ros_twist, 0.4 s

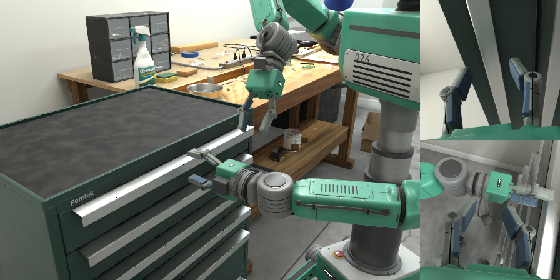R 570 86 169, 50 42 -76, 53 -84 -11, 40. L 690 22 68, 47 -88 0, 0 0 -100, 55. Base. Camera 974 762 465, -37 -84 -39, -91 41 -1

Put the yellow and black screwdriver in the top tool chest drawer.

right_twist: {linear: {x: 0.000, y: 0.002, z: 0.000}, angular: {x: 0.00, y: 0.00, z: 0.00}}
right_gripper: {position: 0.040}
left_twist: {linear: {x: -0.070, y: 0.138, z: 0.001}, angular: {x: 0.00, y: 0.00, z: 0.00}}
left_gripper: {position: 0.055}
cmd_vel: {linear: {x: 0.000, y: 0.000}, angular: {z: 0.000}}
